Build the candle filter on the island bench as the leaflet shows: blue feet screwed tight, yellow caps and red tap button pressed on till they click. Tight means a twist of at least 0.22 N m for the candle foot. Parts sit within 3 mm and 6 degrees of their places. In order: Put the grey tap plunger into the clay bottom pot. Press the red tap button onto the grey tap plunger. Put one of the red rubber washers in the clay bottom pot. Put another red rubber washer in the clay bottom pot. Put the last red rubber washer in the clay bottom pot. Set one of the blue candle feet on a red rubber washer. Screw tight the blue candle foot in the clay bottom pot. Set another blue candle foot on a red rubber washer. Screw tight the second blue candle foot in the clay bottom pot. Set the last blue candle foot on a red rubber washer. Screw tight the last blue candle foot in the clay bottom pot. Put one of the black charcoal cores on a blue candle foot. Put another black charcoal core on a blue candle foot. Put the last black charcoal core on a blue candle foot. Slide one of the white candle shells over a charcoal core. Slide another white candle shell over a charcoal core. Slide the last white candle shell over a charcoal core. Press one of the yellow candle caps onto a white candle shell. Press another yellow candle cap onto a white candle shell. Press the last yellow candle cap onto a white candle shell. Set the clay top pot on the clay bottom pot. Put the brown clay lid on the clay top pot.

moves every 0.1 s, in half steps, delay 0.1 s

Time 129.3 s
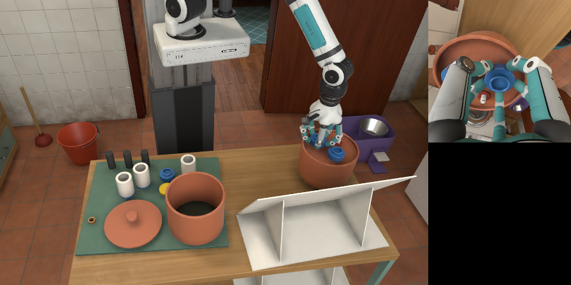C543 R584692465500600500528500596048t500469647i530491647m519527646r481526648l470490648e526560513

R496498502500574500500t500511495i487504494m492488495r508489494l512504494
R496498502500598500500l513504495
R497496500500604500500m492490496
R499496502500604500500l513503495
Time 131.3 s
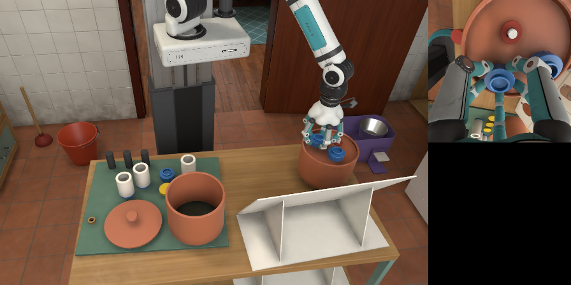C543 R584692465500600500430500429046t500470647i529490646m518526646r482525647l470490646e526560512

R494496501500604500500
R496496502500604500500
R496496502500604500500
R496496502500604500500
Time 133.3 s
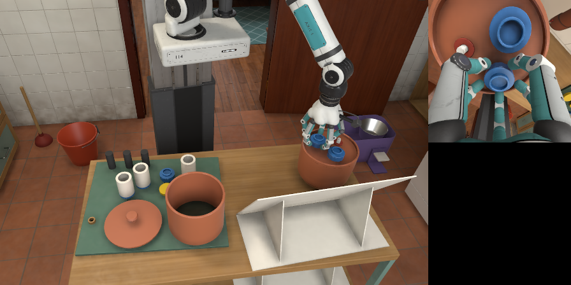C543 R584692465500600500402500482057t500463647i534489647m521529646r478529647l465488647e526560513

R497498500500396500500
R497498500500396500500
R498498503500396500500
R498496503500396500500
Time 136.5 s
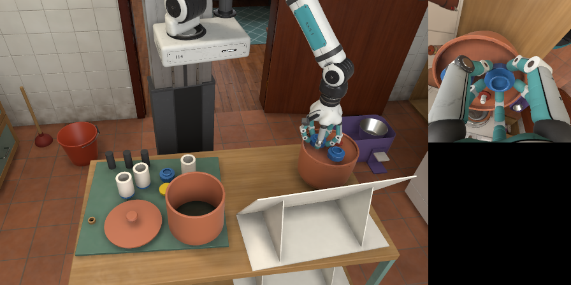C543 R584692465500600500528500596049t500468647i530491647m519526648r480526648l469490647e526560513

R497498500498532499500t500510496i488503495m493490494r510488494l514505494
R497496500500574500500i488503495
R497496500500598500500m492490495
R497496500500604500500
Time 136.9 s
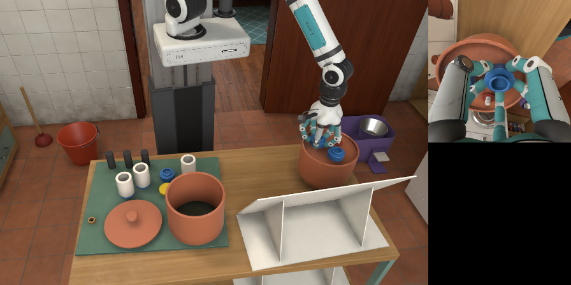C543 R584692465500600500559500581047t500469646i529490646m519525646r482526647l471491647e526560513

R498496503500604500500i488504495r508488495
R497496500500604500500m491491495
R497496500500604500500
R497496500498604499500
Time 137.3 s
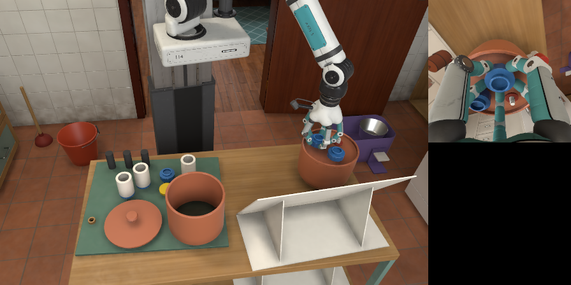C543 R584692465499600500599501516046t500469646i529490646m519525646r482526647l471491646e526560513

R497496500498604499500
R497496500501604498500
R497496500501604498500
R497496500500604500500
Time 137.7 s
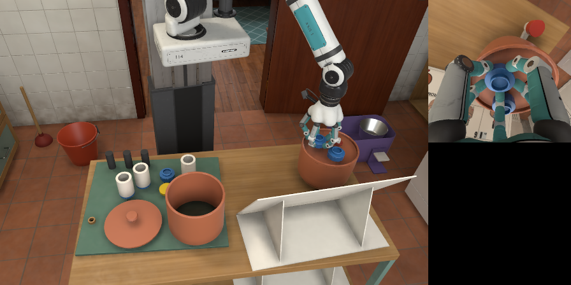C543 R584692465500600500576500435046t500469646i529490646m519525646r482526647l471491646e526560513

R497496500500604500500
R497496500498604499500i488505495m490491495r507487495l512503495
R497496500498604499500
R497496500500604500500
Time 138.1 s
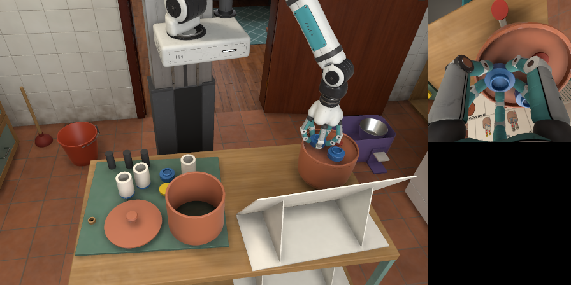C543 R584692465500600500519500402046t500469646i529490646m519525647r482525647l471490646e526560513

R497496500500604500500
R496496499498604499500
R494496501498604499500
R496496502500604500500
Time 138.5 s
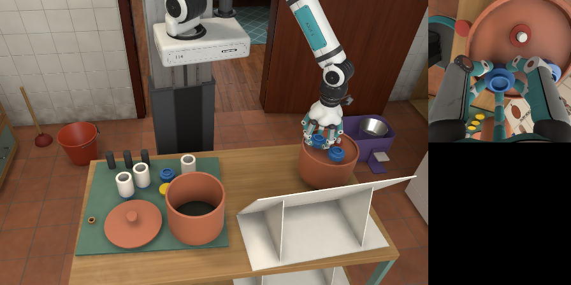C543 R584692465500600500445500417046t500469647i529491646m518525646r481525647l471490647e526560513

R496496502500604500500i488504495r509489494l512505495
R496496502500604500500
R496496502498604499500
R496496502498604499500
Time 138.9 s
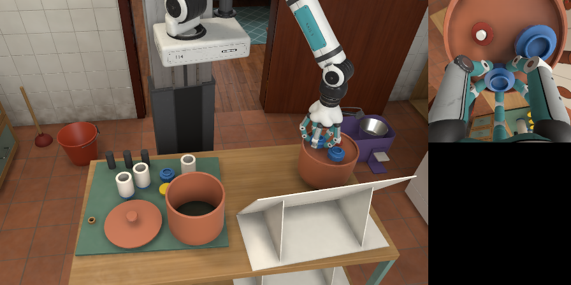C543 R584692465500600500402500479046t500469647i529490646m518525646r482525647l471490647e526560513

R496496502500604500500
R496496502500578500500
R496494502500536500500
hold
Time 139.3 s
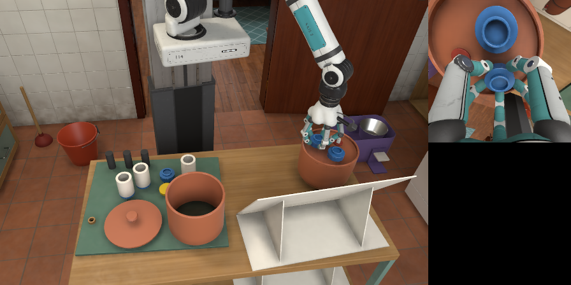C543 R584692465501600500409500542046t500469647i529490646m518525646r482525647l471490647e525560513

hold
R496494502499504502500t500506498i492503497m494494497r506492497l508503497
R496496502499510502500t500502499i498501499m498498499r502498499l503501499
R496496502500510500500t500499500i501500500m500501500r500501500l499500500
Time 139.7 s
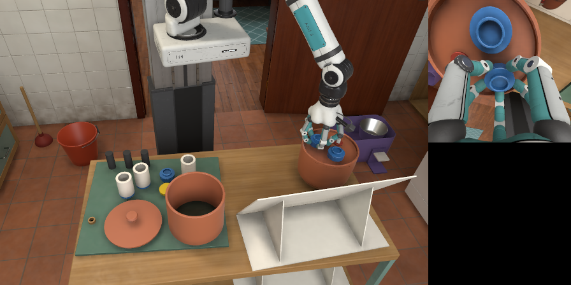C543 R584692465500600500411500545047t500468647i530490647m519525647r481525647l470490647e526560513

R497496500500506500500m500501500
R497496500500506500500m500501500r500501500
R496496502500498500500t500499500i501500500m501501500r500501500l500500499
R496496502500460500500t500497500i503499500m502503500r498502500l497499500
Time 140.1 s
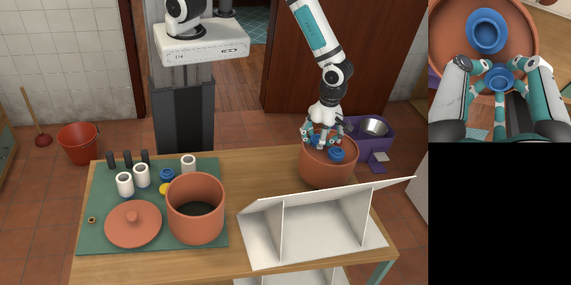C543 R584692465500600500413500549050t500467647i531489647m519527647r481527647l468490647e526560513

R497498500500420500500t500496499i504499499r498502499l497499499
R499498502500400500500i503499500l497499500
R499498502500396500500t500499500r499502500
R499496502500396500500r499501500l499500500
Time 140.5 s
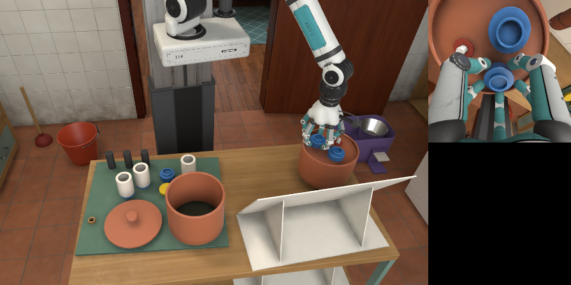C543 R584692465500600500400500492057t500463646i534488646m521529647r479529647l465489647e526560513

R496498502500396500500
R496498502500396500500
R497498500500396500500
R499496502500396500500
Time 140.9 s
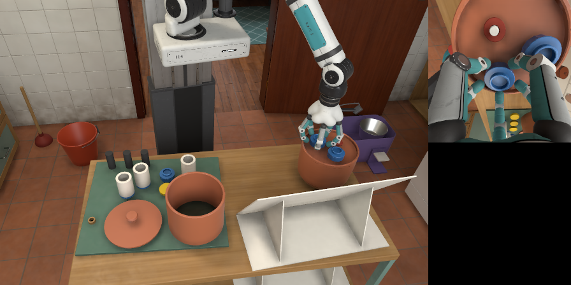C543 R584692465500600500442500419057t500463647i534488647m521529647r478530647l465489646e526560513

R499498502500396500500
R498498503500396500500
R496498502500396500500
R497496500500396500500
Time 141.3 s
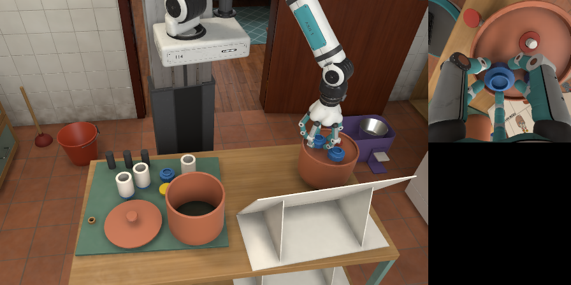C543 R584692465500600499506499400057t500463647i534488647m521529647r478530647l465489646e526560513

R497498500500398500500
R499498502500398500500
R498498503500396500500
R496496502500396500500
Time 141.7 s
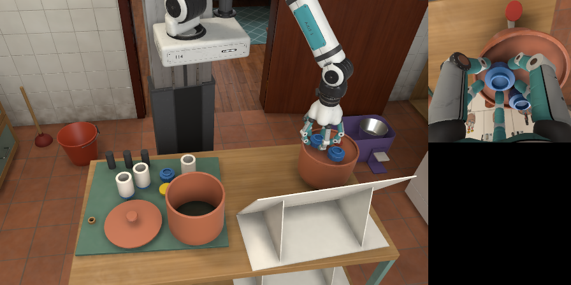C543 R584692465500600500580500440057t500463647i534488647m521529647r478530647l465489646e526560513

R496496502500396500500
R497498500500396500500
R499498502500396500500
R499498502499396502500
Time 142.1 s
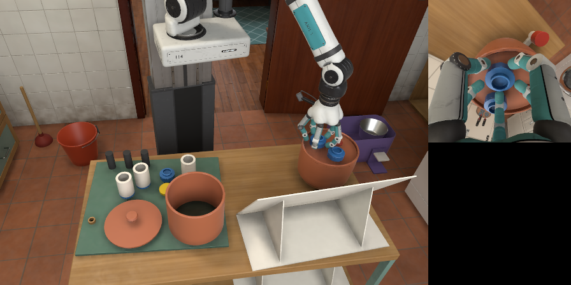C543 R584692465500600500600500503057t500463647i534488647m521529647r478530647l465489646e525560513

R497498500499396502500
R496498502500396500500
R496496502500398500500
R499496502500400500500
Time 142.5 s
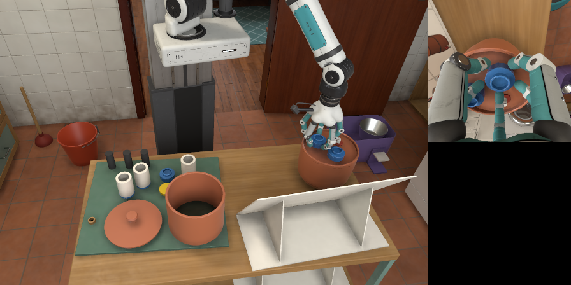C543 R584692465500600500562500578057t500463647i534488647m521529647r478530647l465489646e525560513

R499498502500430500500
hold
hold
R496496502500500500500
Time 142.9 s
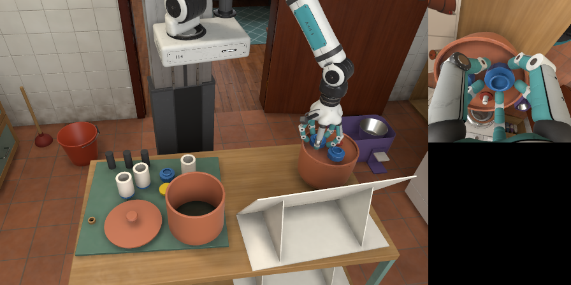C543 R584692465500600500536500593057t500463647i534488647m521529647r478530647l465489646e526560513

hold
Rt500501500i499501500m499499500r501499500l501500500
R499498502500496500500t500505500i496502500m497496500r503496500l504501500
R499498502500492500500t500505500i495502500
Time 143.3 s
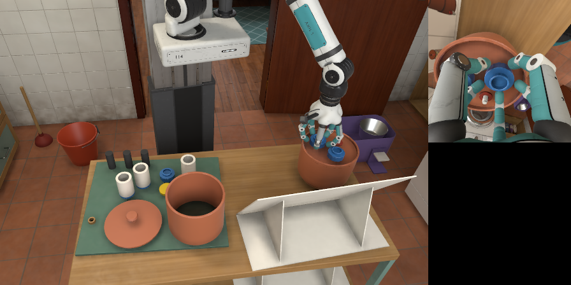C543 R584692465499600500535500594056t500464647i534489647m521529647r478529647l465489646e526560513

R497498500498490499500t500505500i495502500m497495500r503496500l505502500
R497498500498492499500t500505500i495502500m497495500r502498500l505502500
R496498502500494500500t500501499i498500499m499498499l501500499
Rt500504498i494501497m496494497r505494497l505502498
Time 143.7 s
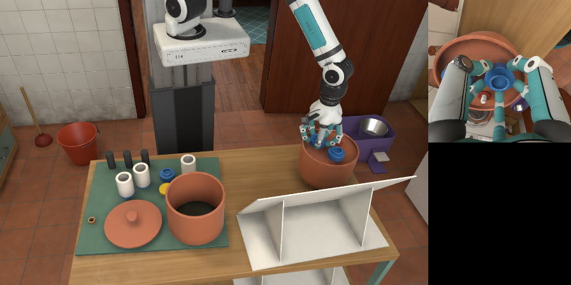C543 R584692465500600500529500596049t500468647i530491647m519526648r480527647l469490647e526560513

R499500502501532498500t500507496i490503495m493490494r508490495l510503495
R499498502501574498500t500509496i488504495m492488494r509489494l513505495
R497498500500598500500t500509497m492490495r507489495
R497498500500604500500l511504496
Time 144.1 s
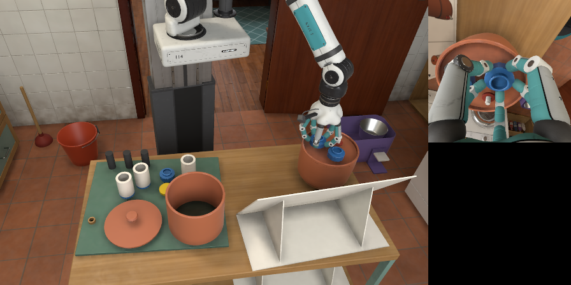C543 R584692465500600500567500574046t500469646i529490646m519525646r482526646l470490646e526560513

R497496500498604499500
R497496500500604500500m491490495
R497498500500604500500
R497498500500604500500
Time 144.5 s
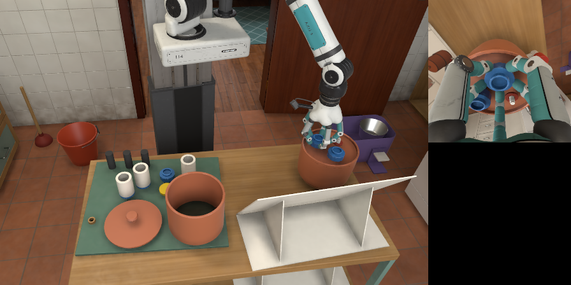C543 R584692465500600500600500506046t500469646i529490646m519525646r482526646l470490646e526560513

R497496500498604499500
R497498500500604500500
R497498500500604500500
R497498500500604500500i489505496r506488495l511503496
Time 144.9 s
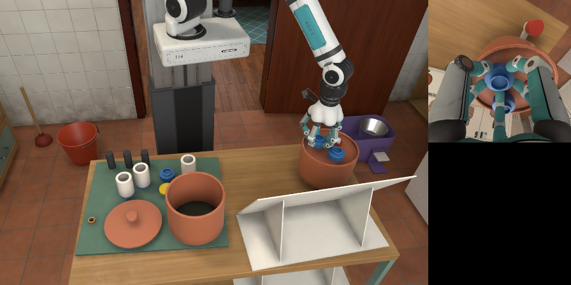C543 R584692465500600500576500435046t500469646i529490646m519525646r482526646l470490646e526560513

R497496500498604499500
R496498499498604499500
R496498499500604500500
R494498501500604500500
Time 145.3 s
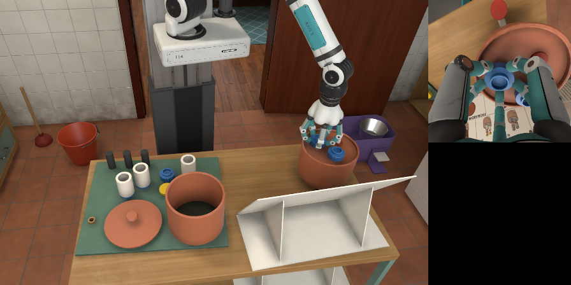C543 R584692465500600500509500400046t500469647i529490646m518525646r481525646l470489646e526560513

R496498502500604500500
R496498502500604500500
R496498502500604500500
R496498502499604502500
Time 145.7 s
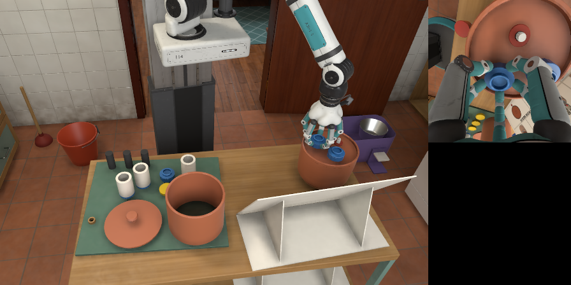C543 R584692465500600500444500417046t500469647i529491646m518525646r481525646l470489646e526560512

R496498502499604502500
R496498502500602500500
R496498502500570500500m490492495r504488495
R496498502500530500500i490508495m488493495r503487495
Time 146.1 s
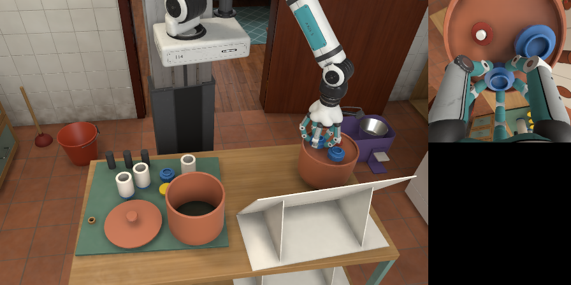C543 R584692465500600500402500478046t500469647i528487646m521523646r483527646l469493646e526560513

Ri491511495m486495495r502486495l512499495
Rm485495495l513497496
Rt500507497i493509496m488495496r504489496l511497496
Rt500503499i497504499m495498499r502495499l505499499
Rt500499500i500499500m501500500r501501500l500501500
